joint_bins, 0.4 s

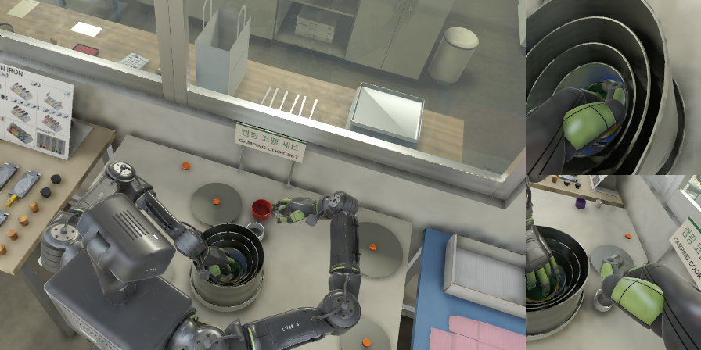R joints 89 41 -82 71 123 -79 -42, 522 -168 252, -25 7 -97, 26 97 1, 3, tips 53 88 73, 21 83 125, 4 128 120, -13 80 122, -35 119 90. L joints 70 24 -100 120 43 -71 72, 326 -24 58, -22 4 -98, -81 55 20, 5, tips 53 -89 73, 21 -90 125, 5 -128 120, -12 -87 121, -36 -119 90. Torso joints 453. Base. Camera -200 -408 1441, 56 27 -78, 55 -83 9

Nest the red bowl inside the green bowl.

128 128 128 128 128 128 128 8 128 128 128 128 128 128 128 128 128 128 128 128 128 128 128 141 129 141 139 148 115 128 15 128 128 128 128 128 128 128 128 128 128 128 128 128 128 128 128 128 128 128
